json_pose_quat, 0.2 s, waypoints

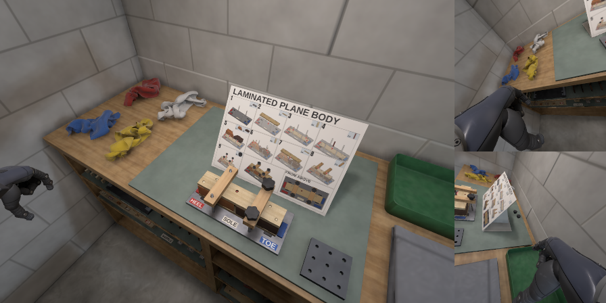R 353 -633 296, -6 17 -98, 94 34 0, 72, tips 15 -12 123, 16 106 124, 6 44 74, -10 40 66, -21 39 60. L 393 458 182, 0 0 -100, -100 0 0, 44, tips 15 -6 124, 15 -87 125, 6 -44 74, -10 -40 66, -21 -39 59. Base. Head 0 46. Camera 112 -1 642, 69 0 -72, 0 -100 0
{"right": {"position": [0.353, -0.633, 0.296], "rotation": [0.073, -0.573, -0.814, -0.051], "gripper": 0.072, "thumb": [0.015, -0.012, 0.123], "index": [0.016, 0.106, 0.124], "middle": [0.006, 0.044, 0.074], "ring": [-0.010, 0.040, 0.066], "little": [-0.021, 0.039, 0.060]}, "left": {"position": [0.393, 0.458, 0.182], "rotation": [0.002, 0.706, -0.708, -0.001], "gripper": 0.044, "thumb": [0.015, -0.006, 0.124], "index": [0.015, -0.087, 0.125], "middle": [0.006, -0.044, 0.074], "ring": [-0.010, -0.040, 0.066], "little": [-0.021, -0.039, 0.059]}, "base": [0.000, 0.000, 0.000], "head": [-0.001, 0.802]}

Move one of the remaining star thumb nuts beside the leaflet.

{"right": {"position": [0.354, -0.632, 0.296], "index": [0.015, 0.106, 0.124]}, "left": {"rotation": [0.003, 0.706, -0.708, 0.000], "index": [0.015, -0.087, 0.126], "ring": [-0.010, -0.040, 0.065]}, "base": [-0.004, -0.004, 0.026]}
